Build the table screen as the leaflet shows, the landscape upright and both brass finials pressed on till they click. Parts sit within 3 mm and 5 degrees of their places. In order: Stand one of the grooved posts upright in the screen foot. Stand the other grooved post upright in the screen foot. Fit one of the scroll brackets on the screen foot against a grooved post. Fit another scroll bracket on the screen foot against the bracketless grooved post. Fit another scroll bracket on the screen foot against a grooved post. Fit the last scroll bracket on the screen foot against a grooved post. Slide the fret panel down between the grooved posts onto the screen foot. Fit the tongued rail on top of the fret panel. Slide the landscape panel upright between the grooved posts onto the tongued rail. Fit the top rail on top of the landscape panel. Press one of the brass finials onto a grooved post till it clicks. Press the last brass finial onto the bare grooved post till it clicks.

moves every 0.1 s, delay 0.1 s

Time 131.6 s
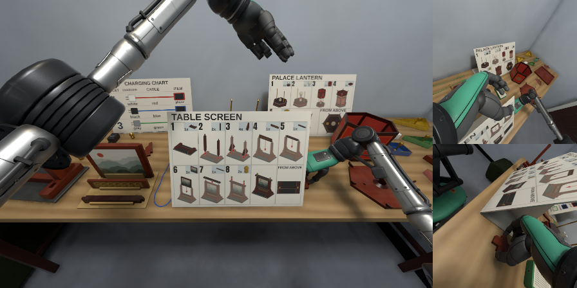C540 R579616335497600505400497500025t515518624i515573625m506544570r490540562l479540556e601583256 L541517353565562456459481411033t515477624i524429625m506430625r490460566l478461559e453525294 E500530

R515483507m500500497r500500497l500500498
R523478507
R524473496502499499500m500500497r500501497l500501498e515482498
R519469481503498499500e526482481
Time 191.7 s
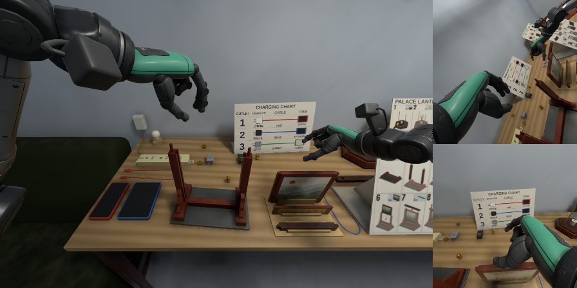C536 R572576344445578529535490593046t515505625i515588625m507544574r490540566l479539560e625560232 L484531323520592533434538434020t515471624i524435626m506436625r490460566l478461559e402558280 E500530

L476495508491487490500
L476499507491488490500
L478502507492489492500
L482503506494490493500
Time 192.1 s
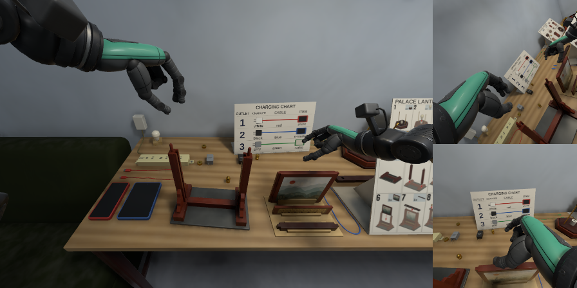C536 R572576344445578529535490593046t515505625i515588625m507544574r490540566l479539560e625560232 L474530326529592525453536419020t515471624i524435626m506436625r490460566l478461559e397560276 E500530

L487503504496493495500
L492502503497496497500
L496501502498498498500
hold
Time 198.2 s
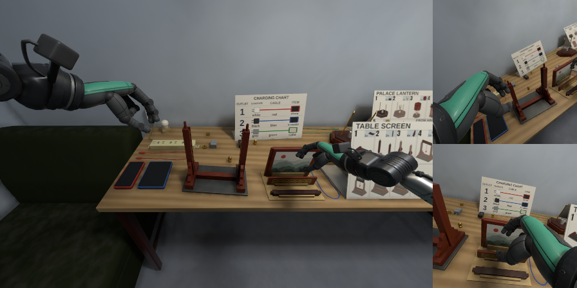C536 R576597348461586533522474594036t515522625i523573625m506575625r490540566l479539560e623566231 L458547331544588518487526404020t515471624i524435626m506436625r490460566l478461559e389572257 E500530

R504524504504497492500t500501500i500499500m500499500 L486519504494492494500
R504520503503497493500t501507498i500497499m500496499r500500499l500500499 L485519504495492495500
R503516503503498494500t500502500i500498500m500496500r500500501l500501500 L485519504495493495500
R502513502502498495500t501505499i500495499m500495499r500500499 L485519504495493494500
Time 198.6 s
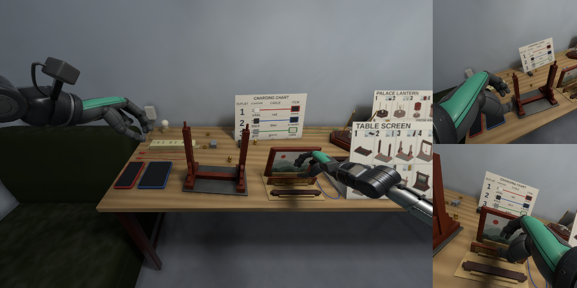C536 R578607349469588535514468594023t515529624i523566625m506568625r490540565l479539559e621570230 L452555333550585516500519402020t515471624i524435626m506436625r490460566l478461559e388577250 E500530

R501511501502498496500t501508498i500494499m500495498r500500497l500500498 L485519505495492494500
R501507501t500499500i501500500m500499500r500500501l500499500 L485519505495492494500
R501504501501500499500t500503499i500499500m500498500r499500500l500500499 L486519504495492494500
R501501501t499495502i500502501m500501502r500500502l500500501 L487517504495493495500
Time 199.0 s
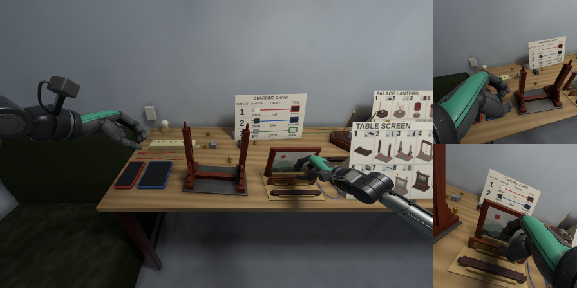C536 R579611350472589537511465593014t516534623i524562625m506563624r490540565l479539559e620572230 L446563335556581516513511401020t515471624i524435626m506436625r490460566l478461559e388581244 E500530

R501501500t500501500i500499500m500499500 L489515504495494496500
Rt500497501i500501500m500501500 L490513503496495496500
R500501500i500501500 L491512502497495496500
L493509502498496497500
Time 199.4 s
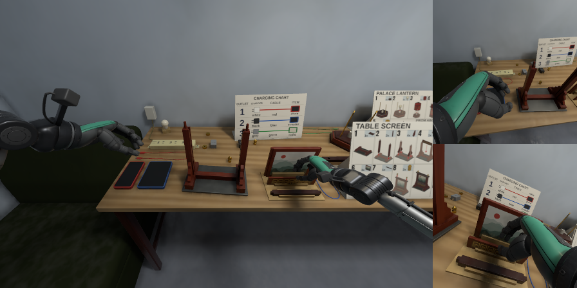C536 R579612350473589537511464593015t515532624i524562625m506563625r490540566l478539559e620572230 L441569336560578516522503402020t515471624i524435626m506436625r490460566l478461559e389584241 E500530

L495506502498497498500
L496504501
L498503500499499500500
L499501500
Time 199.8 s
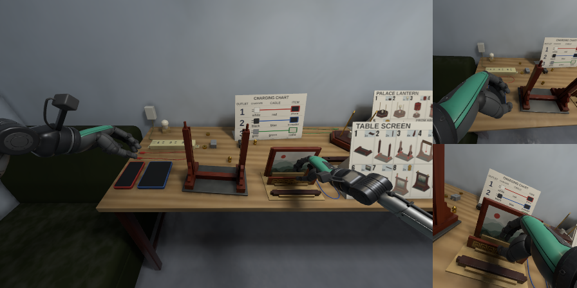C536 R579612350473589537511464593018t515531624i524563625m506563625r490540566l478539559e620572230 L439572337562577516525500403020t515471624i524435626m506436625r490460566l478461559e390584240 E500530

hold
hold
hold
R501505505500500499500
R503512511
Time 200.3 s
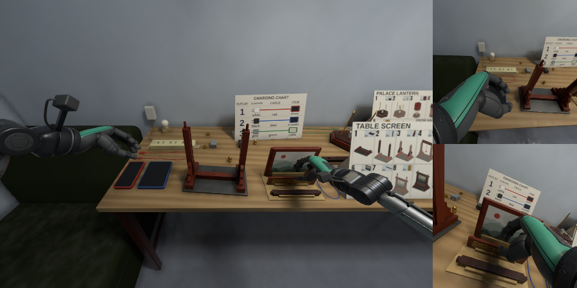C536 R579613351473589537510464593018t515531624i524563625m506563625r490540566l478539559e620573231 L439572337561577516526500403020t515471624i524435626m506436625r490460566l478461559e390584240 E500530

R504520514500500499500
R504525513
R503522508
R501515503
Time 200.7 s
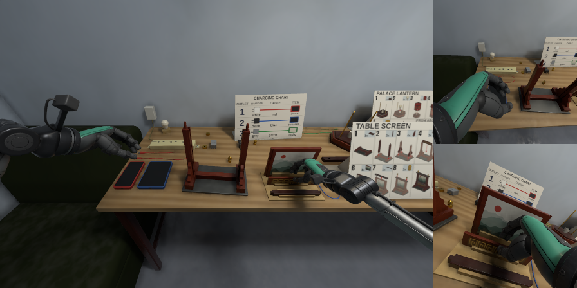C536 R580622356474589537510465593018t515531624i524563625m506563625r490540566l478539559e616578235 L439572337561577516526500403020t515471624i524435626m506436625r490460566l478461559e389584240 E500530

R500509500
R501506500
hold
R500500500
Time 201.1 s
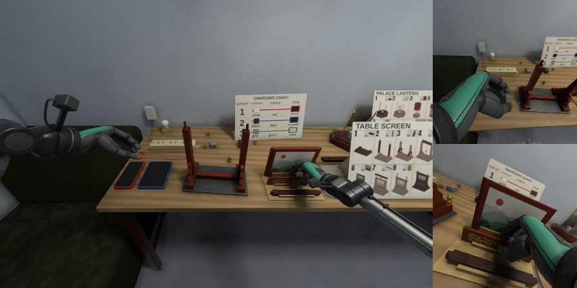C536 R581625356474589537510465593018t515531624i524563625m506563625r490540566l478539559e615579235 L439572337561577516526500403020t515471624i524435626m506436625r490460566l478461559e390584240 E500530

hold
hold
R500500500499501500500t500504500i500496500m500496500
R499500500
Rt500504500i500496500m500496500
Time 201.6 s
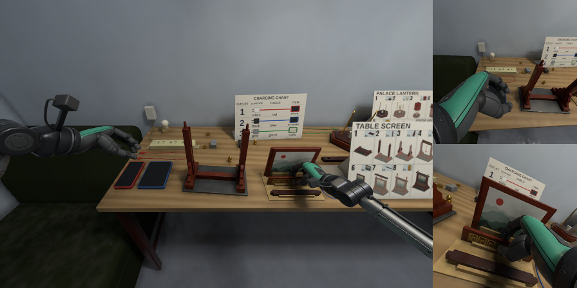C536 R580625356474589536511465593012t515533624i524561625m506561625r490540566l478539559e615580235 L439572337561577516526500403020t515471624i524435626m506436625r490460566l478461559e390584240 E500530

Rt500504500i500496500m500496500
Rt500504500i500496500m500496500
Ri500496500m500496500
Ri500499500m500499500
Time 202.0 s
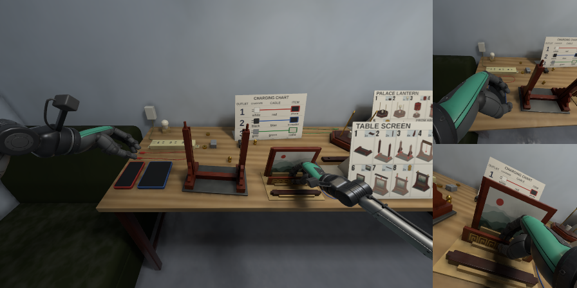C536 R580625356474589536511465593007t515535625i524557626m506557625r490540566l478539559e615580235 L439572337561577516526500403020t515471624i524435626m506436625r490460566l478461559e390584240 E500530

Rt501510496i499496498m500497498r500500499l501500499
Rt501517493i498493497m499493496r500500497l501500497
Rt502520492i498491496m499491495
Rt502518493r500500497
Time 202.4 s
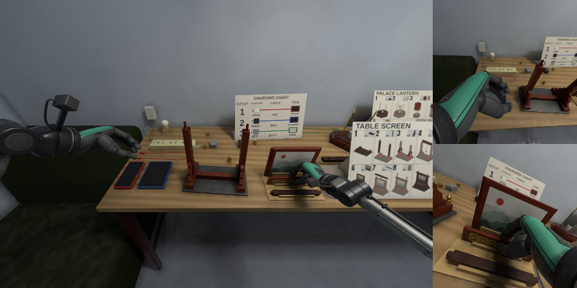C536 R580625356474590536511465593004t515538624i523557625m506557625r490540563l479539557e615580235 L439572337561577516526500403020t515471624i524435626m506436625r490460566l478461559e390584240 E500530

R500498500r500500497l500500498
R500492500l501500498
R500484499501500500500r500500497l501501498
R500475494r500500497l500501498
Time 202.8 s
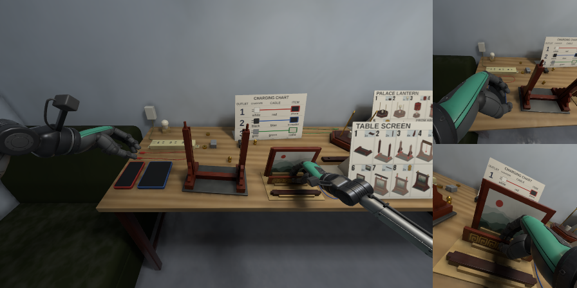C536 R580622356474589537511465593003t515538624i523556625m506557625r491540560l479540555e616579235 L439572337561577516526500403020t515471624i524435626m506436625r490460566l478461559e390584240 E500530

R498468489
R493458490r500501498l500500498
R489451494499500500500e511479503
R486447498e509480509
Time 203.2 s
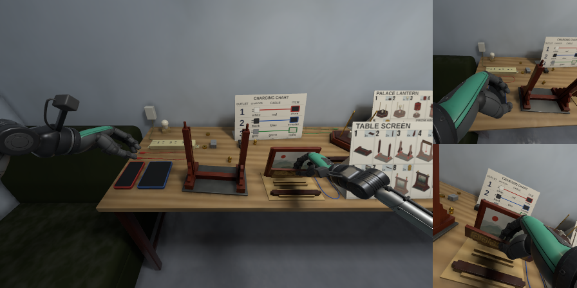C536 R578605352474589537511465593003t515538624i523556625m506556624r491541558l479540552e620571233 L439572337561577516526500403020t515471624i524435626m506436625r490460566l478461559e389584240 E500530

R486447500499500500500r499501499l500501499
R486447501498500500500
R485447501
R485447501499500500500r500501499l500501499
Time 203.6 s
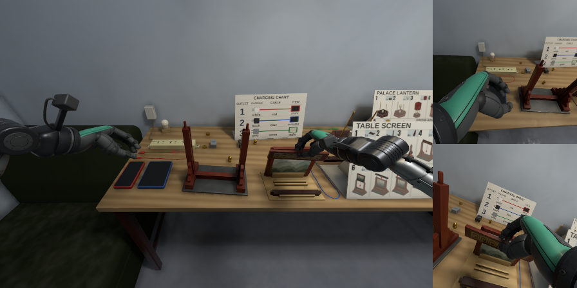C536 R572582353474590535511466594003t515538624i523556625m506556624r490541557l478541551e622566240 L439572337561577516526500403020t515471624i524435626m506436625r490460566l478461559e389584240 E500530

R485448502499500500500
R485448502
R483448502499500500500
R481449502
